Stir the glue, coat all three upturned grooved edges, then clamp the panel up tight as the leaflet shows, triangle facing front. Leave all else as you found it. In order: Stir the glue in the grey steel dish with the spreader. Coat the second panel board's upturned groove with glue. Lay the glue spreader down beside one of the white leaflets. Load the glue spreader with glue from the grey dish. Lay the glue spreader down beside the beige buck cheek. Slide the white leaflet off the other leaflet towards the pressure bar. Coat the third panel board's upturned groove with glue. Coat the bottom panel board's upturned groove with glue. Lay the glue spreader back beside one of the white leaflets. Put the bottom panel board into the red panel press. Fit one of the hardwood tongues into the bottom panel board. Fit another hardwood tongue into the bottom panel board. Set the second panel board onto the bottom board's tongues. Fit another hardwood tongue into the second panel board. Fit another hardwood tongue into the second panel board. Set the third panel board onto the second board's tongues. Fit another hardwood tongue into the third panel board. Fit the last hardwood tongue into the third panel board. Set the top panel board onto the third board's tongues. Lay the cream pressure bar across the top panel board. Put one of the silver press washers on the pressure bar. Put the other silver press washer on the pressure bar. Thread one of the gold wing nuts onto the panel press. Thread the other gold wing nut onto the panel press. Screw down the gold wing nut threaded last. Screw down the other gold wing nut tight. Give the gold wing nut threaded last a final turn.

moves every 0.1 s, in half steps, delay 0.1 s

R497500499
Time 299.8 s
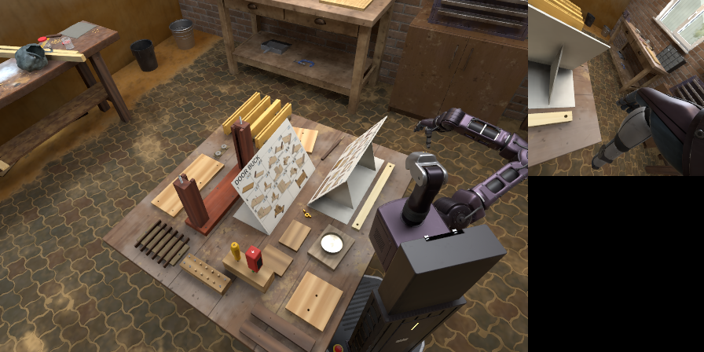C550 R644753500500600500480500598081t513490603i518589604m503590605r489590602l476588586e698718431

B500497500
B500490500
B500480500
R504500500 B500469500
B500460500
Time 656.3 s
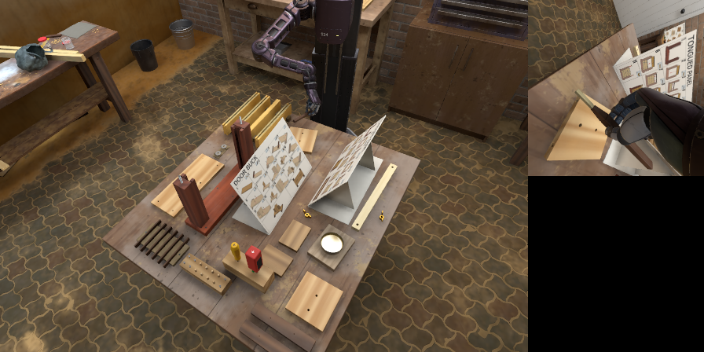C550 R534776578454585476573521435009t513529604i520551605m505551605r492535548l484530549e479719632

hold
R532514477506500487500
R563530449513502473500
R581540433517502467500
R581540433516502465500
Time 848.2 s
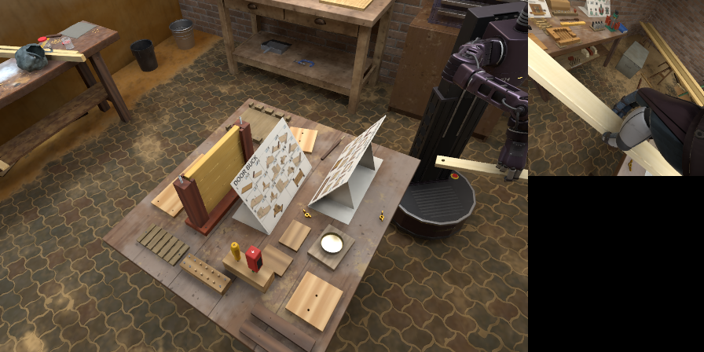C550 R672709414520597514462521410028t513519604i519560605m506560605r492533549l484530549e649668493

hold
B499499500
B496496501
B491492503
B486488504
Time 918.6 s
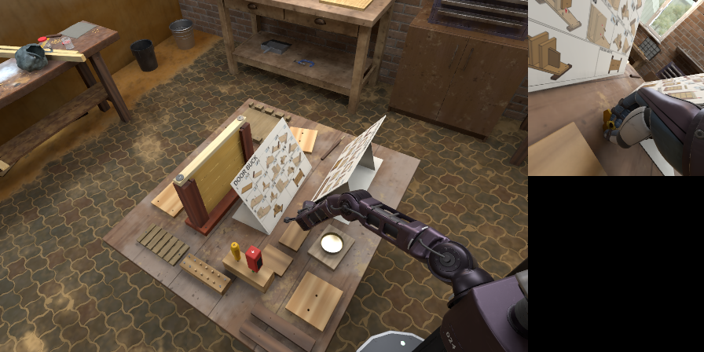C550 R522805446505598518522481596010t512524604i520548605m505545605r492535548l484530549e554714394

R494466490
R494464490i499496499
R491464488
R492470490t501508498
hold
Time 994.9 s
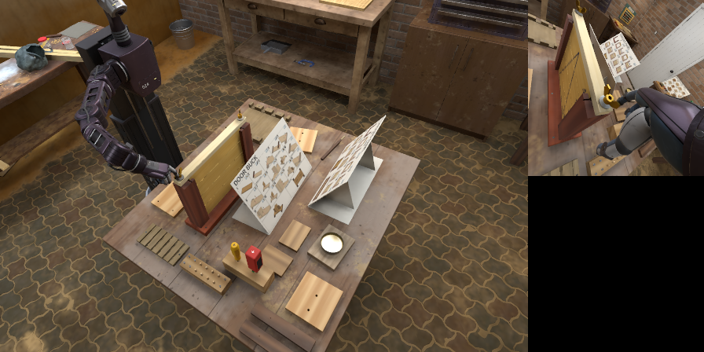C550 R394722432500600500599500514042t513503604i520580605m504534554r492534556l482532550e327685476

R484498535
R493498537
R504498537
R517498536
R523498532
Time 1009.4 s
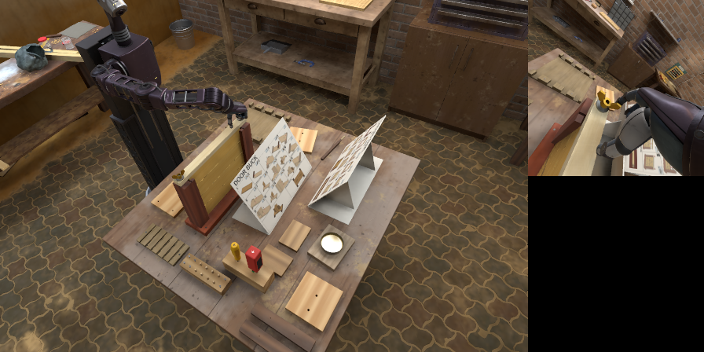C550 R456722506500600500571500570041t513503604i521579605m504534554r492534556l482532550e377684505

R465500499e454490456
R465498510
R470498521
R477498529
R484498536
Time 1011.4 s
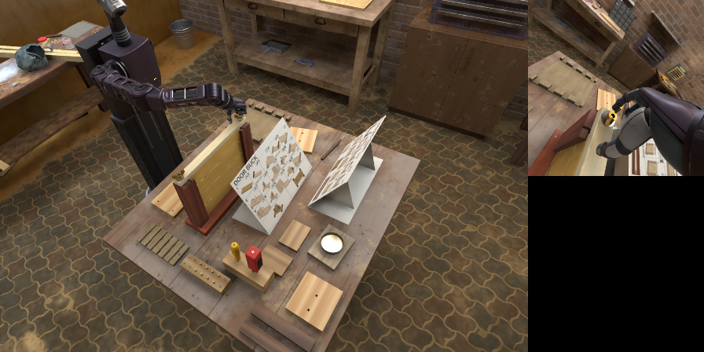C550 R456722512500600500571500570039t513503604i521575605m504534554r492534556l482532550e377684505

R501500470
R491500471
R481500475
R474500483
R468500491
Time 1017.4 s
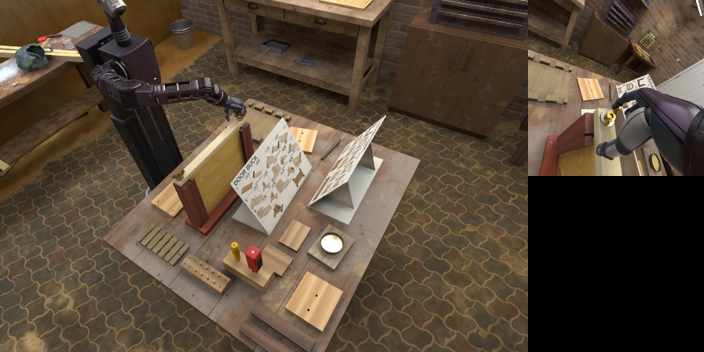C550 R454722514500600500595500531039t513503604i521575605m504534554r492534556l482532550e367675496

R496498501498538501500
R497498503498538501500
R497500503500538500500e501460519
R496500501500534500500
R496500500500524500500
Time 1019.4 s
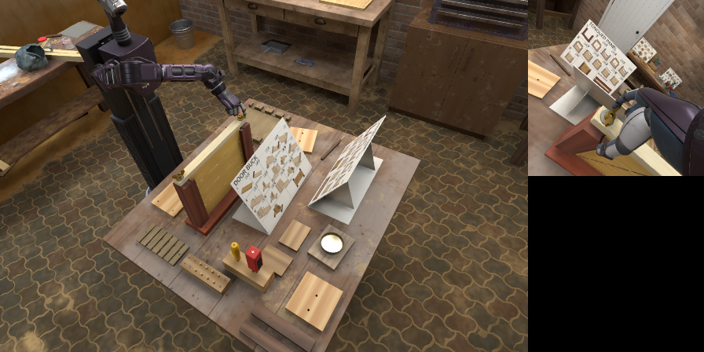C550 R453722518500600500581500441040t513503604i523577605m504534554r492534556l482532550e372661508

R494498502500542500500
R494498500498540501500
R494500500498528501500
hold
hold
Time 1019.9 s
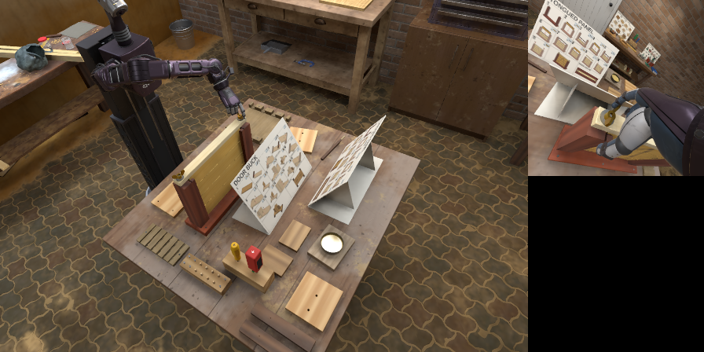C550 R453722519500600500561500421040t513503604i523577605m504534554r492534556l482532550e376662512

hold
R490500497500516500500
R492500501500528500500
R493500503499536503500
R493498503499536503500e519500536
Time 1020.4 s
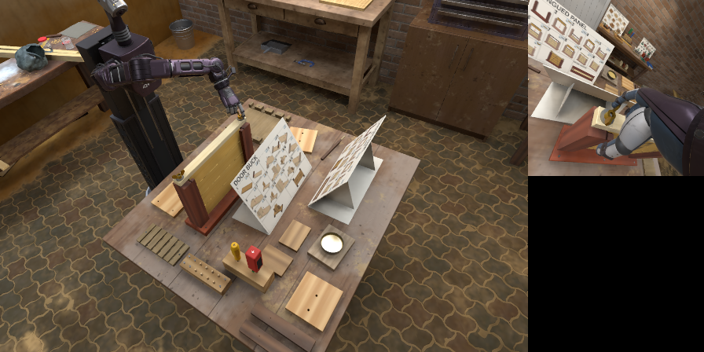C550 R453722520500600500552500415041t513503604i524578605m504534554r492534556l482532550e378663516

R490498502500536500500e517500532
R490498502500536500500
R489500500500536500500e520504535
R488500503498534501500e517496543
R488498503498522501500e511494532
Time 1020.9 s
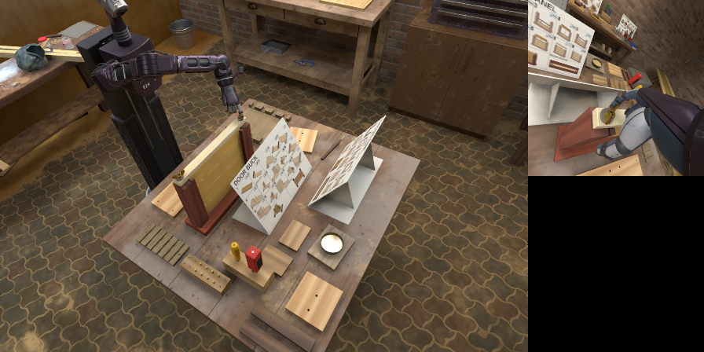C550 R453722520500600501529500404041t513503604i525579605m504534554r492534556l482532550e382663522

hold
R488498498501506502500
hold
hold
hold
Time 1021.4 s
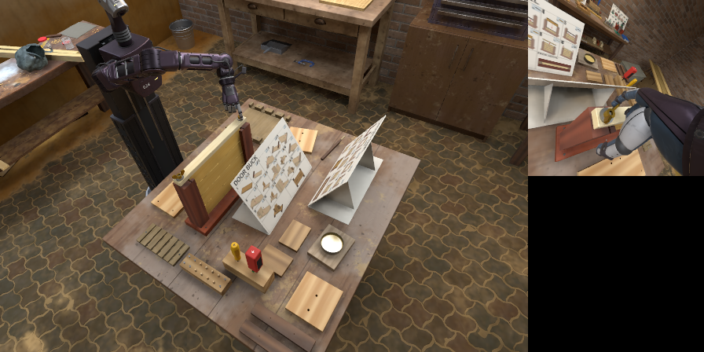C550 R453722521500600500521500402041t513503604i526579605m504534554r492534556l482532550e383662526

R483498500
R477498503
R474498504
R472498505
R475498503
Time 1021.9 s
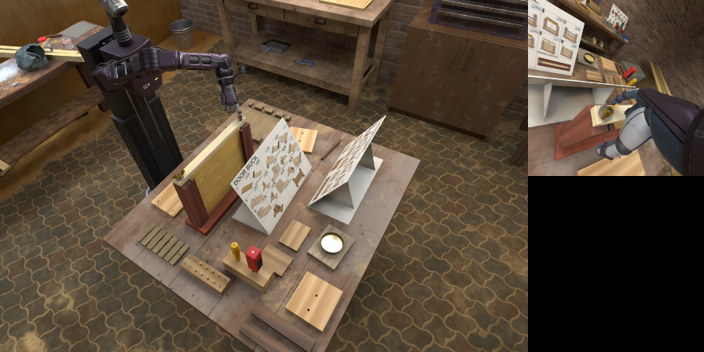C550 R452722521500600500521500402043t513503604i527582604m504534554r492534556l482532550e382661525

hold
hold
hold
R497498499
R507496495
R512486493e514510518
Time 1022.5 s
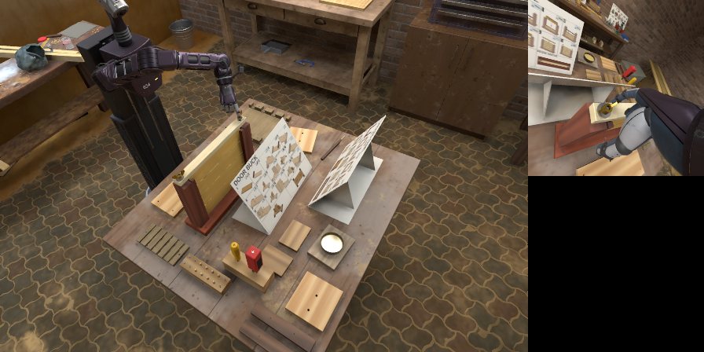C550 R451722521500600500521500402043t513503604i527583604m504534554r492534556l482532550e382660525

R512474491500502500500e504498516
R496454478500492500500e486480486
R477444464500480500500e463470450
R460450443499470498500e440466421
R452466433499464498500
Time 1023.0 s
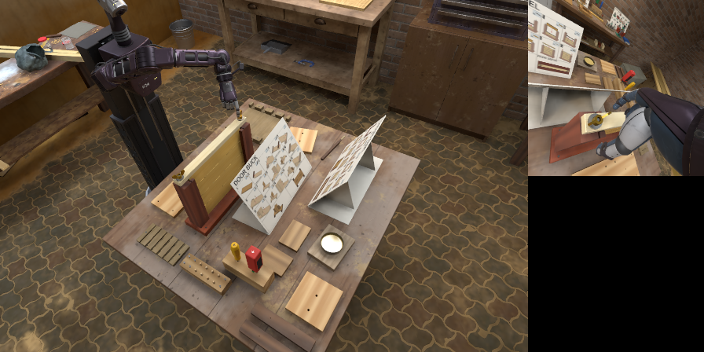C550 R452715517499600500526501404040t513503604i520576605m504534554r492534556l482532550e379658523

R448474430500460500500
R450478434500460500500
R449482437500460500500
R449486437500460500500
R449488438500460500500e420504440
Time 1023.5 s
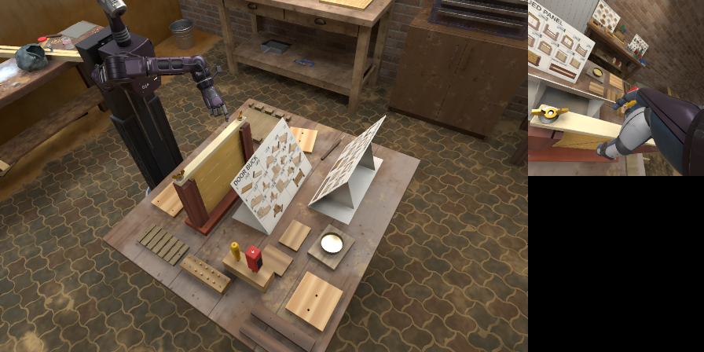C550 R440708499500600500557500418040t513503604i520576605m504534554r492534556l482532550e360653502

R451492438500460500500
R452494440498460501500
R452496440498460501500
R451500438500460500500
R451502438500460500500
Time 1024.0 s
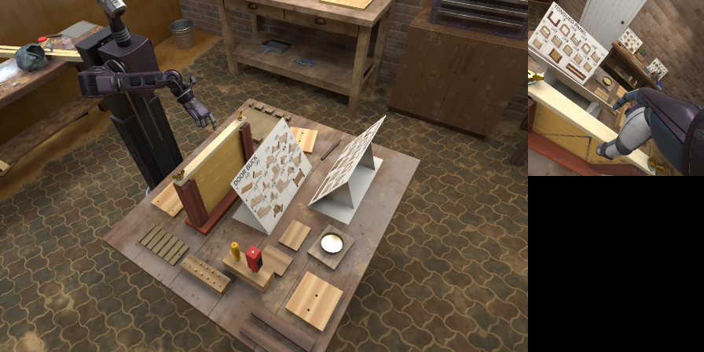C550 R427706483500600499582500442040t513503604i520576605m504534554r492534556l482532550e341657488

R451506436500460500500e440536468
R451508436499460503500e446536474
R451510436498458501500e454538477
R451514436500458500500
R451516431500458500500
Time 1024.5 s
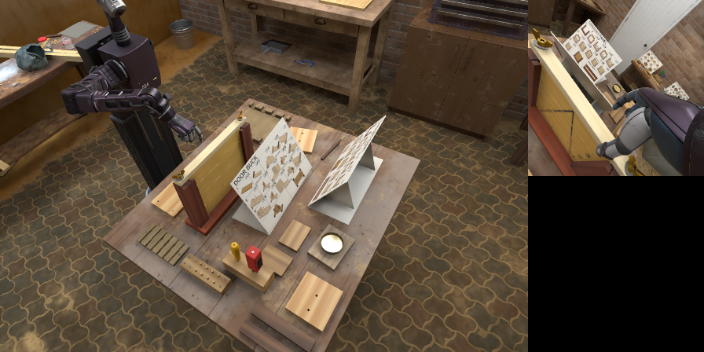C550 R414708464500600499597500477040t513503604i520576605m504534554r492534556l482532550e324669479

R450518430500460500500
R449520428498460501500
R453522431498460501500
R460530443500466500500
R470538458500476500500
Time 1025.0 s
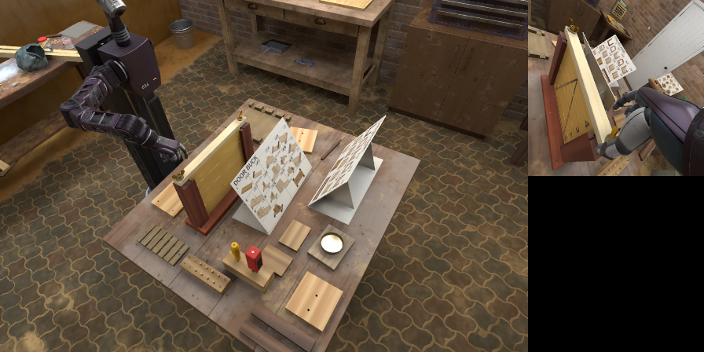C550 R402714446500600500599500511040t513503604i520576605m504534554r492534556l482532550e324678476

R485542478498488501500
R495540493
R503524497
R509508494
R512500491500500500500
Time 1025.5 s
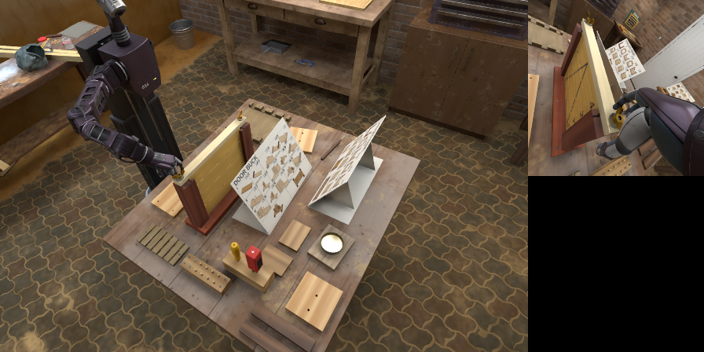C550 R399722441500600500598500519040t513503604i520576605m504534554r492534556l482532550e326683476

R512500491
hold
hold
hold
R503500501500514500500e487488501
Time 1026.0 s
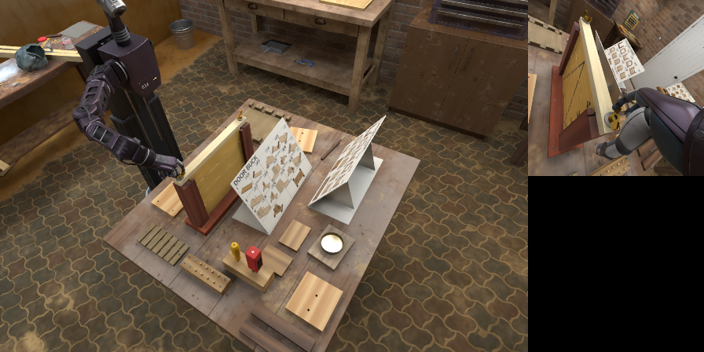C550 R401722439500600500598500520039t513503604i521574605m504534554r492534556l482532550e330683476

R504500500500526500500
R504498499500534500500
R502498499500536500500
R502498499500536500500
R500498500498536501500
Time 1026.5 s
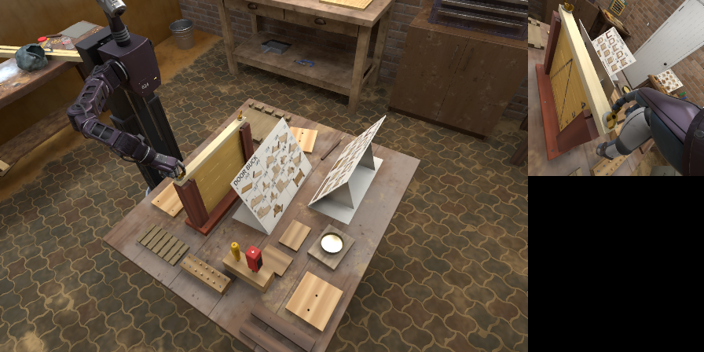C550 R402722439500600500600500497039t513503604i521574605m504534554r492534556l482532550e324680476

R499498498498536501500
R497500497500534500500
R497500497500522500500
hold
R499498498500504500500
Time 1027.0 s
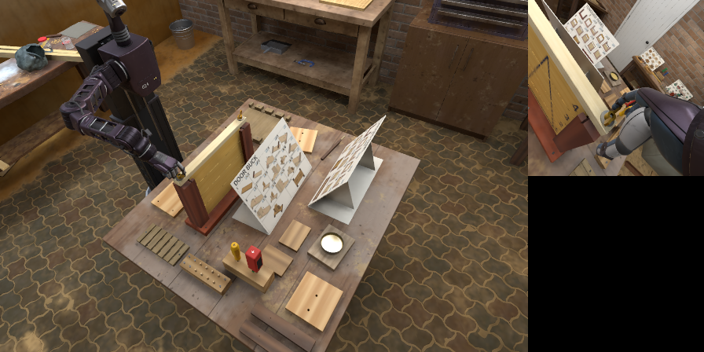C550 R401722439500600500597500474039t513503604i522574605m504534554r492534556l482532550e321678476

hold
hold
hold
R498500501500516500500
R499500503500530500500
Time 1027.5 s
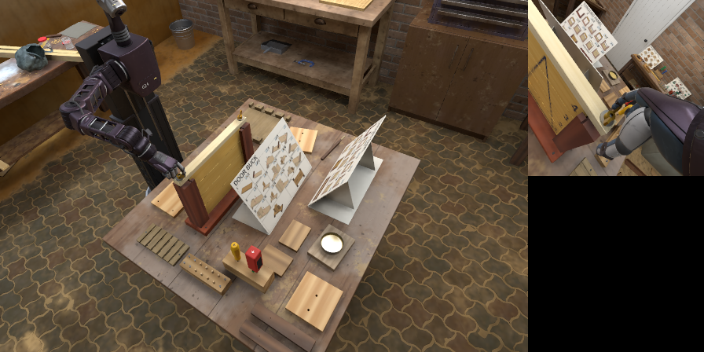C550 R401722439500600500596500473039t513503604i522574605m505534554r492534556l482532550e321678476

R497498503498536501500
R497498503498538501500
R497500503500538500500
R497500503500538500500
R496498501498538501500
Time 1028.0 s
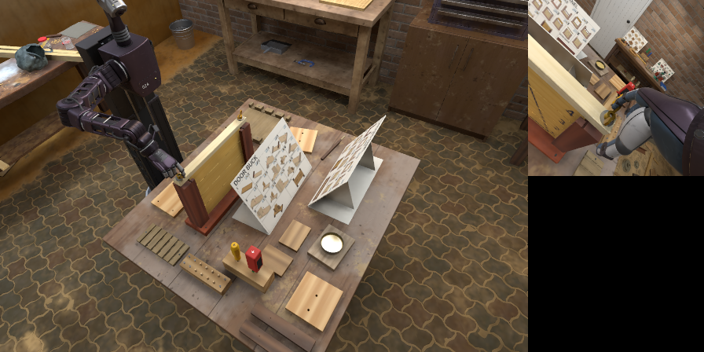C550 R401722440500600500585500448039t513503604i522575605m504534554r492534556l482532550e319675477

R496498501498540501500
R497498503500540500500
R497500503500538500500
R495500504500538500500e515498500
R495498504498540501500e514508498
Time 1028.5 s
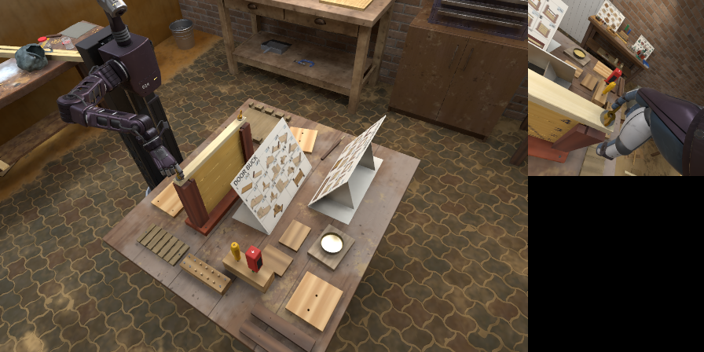C550 R402722442500600500563500422039t513503604i522575605m505534554r492534556l482532550e321672478

R495498504498540501500
R496498501500538500500
R494498502500526500500
hold
hold
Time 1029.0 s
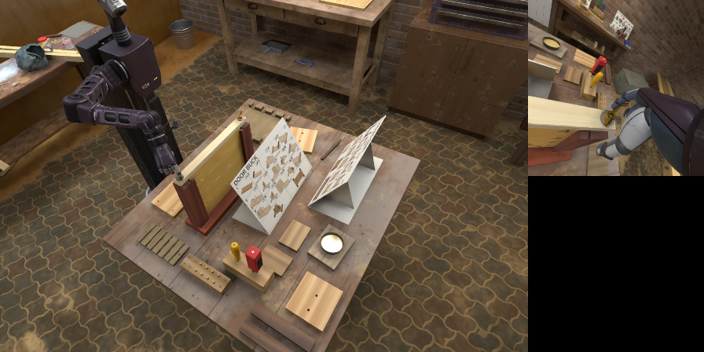C550 R402722443501600500541500409039t513503604i523575605m504534554r492534556l482532550e325672478

hold
hold
R494500502501516502500
R495500504501530502500
R495498504498538501500
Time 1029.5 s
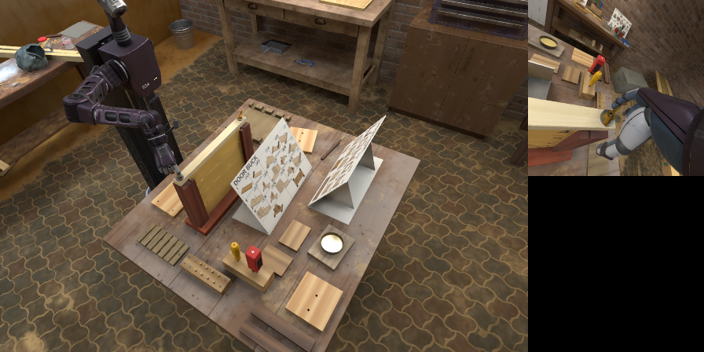C550 R402722443500600500538500408040t513503604i523576605m504534554r492534556l482532550e325672478

R495498504498540501500
R495498504498540501500e534488510
R495498504501540502500e538480515
R493498505501540502500e543476517
R493498505500542500500e542480518
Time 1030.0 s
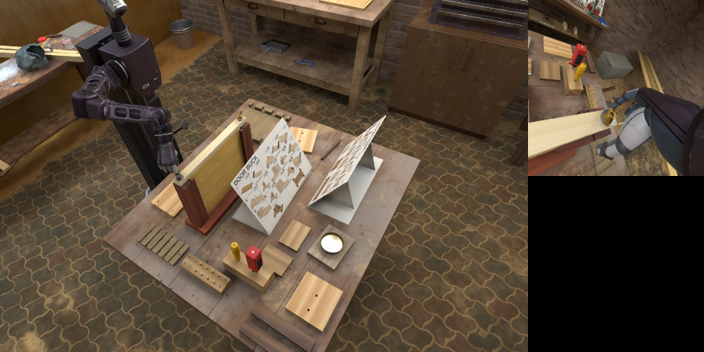C550 R403722444500600500506500400040t513503604i524576605m504534554r492534556l482532550e335668481

R493500505498542501500e542484518
R493500505498538501500e542484520
R491498506501526502500
R489498504501514502500
hold
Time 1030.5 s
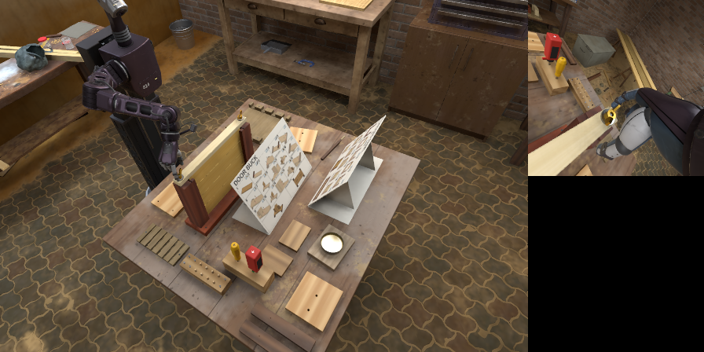C550 R404722445500600500480500402040t513503604i525577605m504534554r492534556l482532550e342665485

hold
hold
R485498506
R480498510
R476498514
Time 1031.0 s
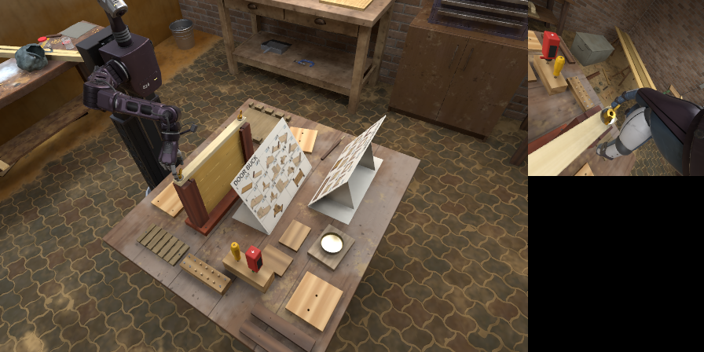C550 R404722445500600500480500402040t513503604i525577605m504534554r492534556l482532550e342665485

R474498517e489490500
hold
R485498510
hold
hold
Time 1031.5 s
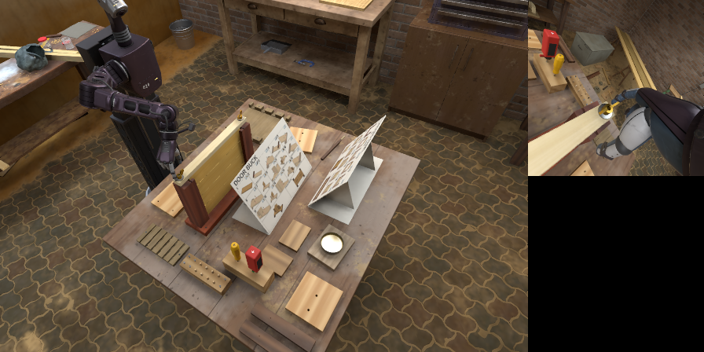C550 R402723446500600500480500402043t513503604i528582604m504534554r492534556l482532550e340663484

R485498510
R482498514
R481498518
R481496518e497492503
R483496517
hold
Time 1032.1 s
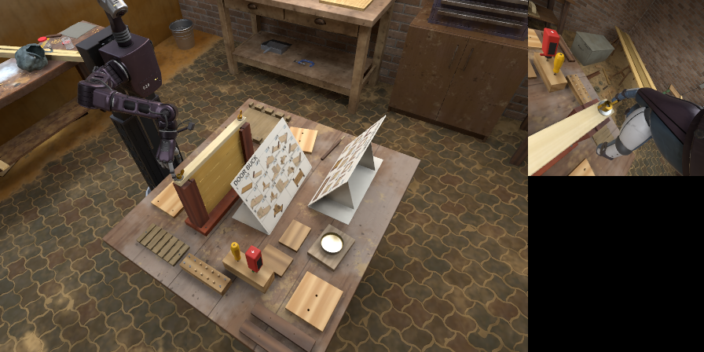C550 R401723448500600500480500402045t513503604i529586603m504534554r492534556l482532550e339662484

R486496512
hold
hold
R494496502
R501496493
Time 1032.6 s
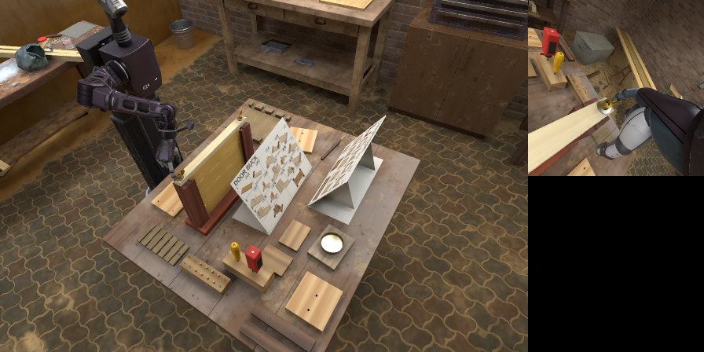C550 R401723448500600500480500402045t513503604i529587603m505534554r492534556l482532550e339661485

R506496487
R509492486
R508464488
R506430493e512468519
R504400499e511444532
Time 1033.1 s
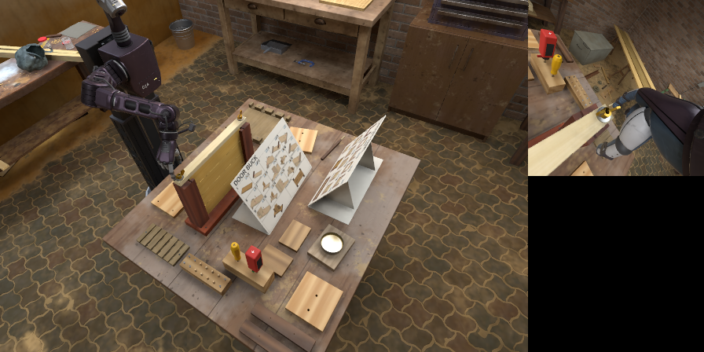C550 R403720445499600501479501402040t513503604i521577605m504534554r492534556l482532550e342663485

R503392503e511438539
R501426504e507460527
R499468503e503482514
hold
hold
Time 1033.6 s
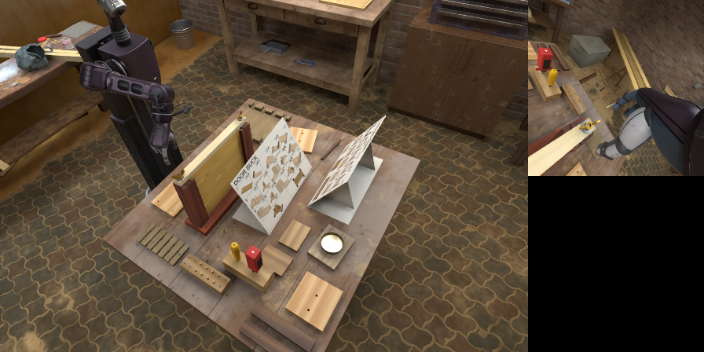C550 R403701444500600500478500402040t513503604i520576605m504534554r492534556l482532550e344652492

hold
hold
hold
hold
hold
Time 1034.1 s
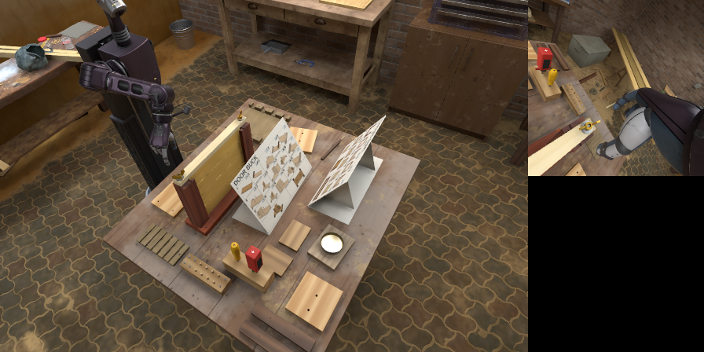C550 R403702444499600500478500402040t513503604i520576605m504534554r492534556l482532550e345652492

hold
hold
hold
hold
hold
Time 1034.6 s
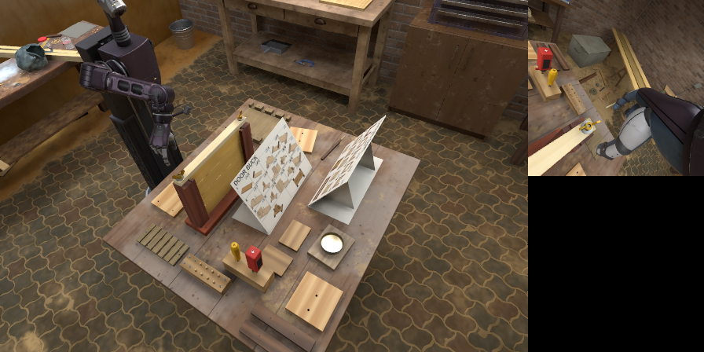C550 R403702444499600500478500402040t513503604i520576605m504534554r492534556l482532550e345652492

hold
hold
hold
hold
hold
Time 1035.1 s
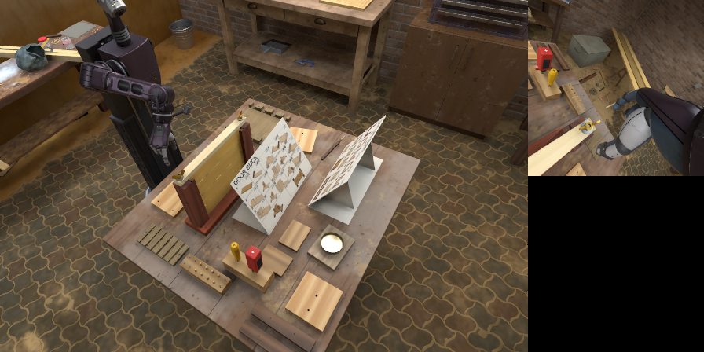C550 R403702444499600500478500402040t513503604i520576605m504534554r492534556l482532550e345652492

done
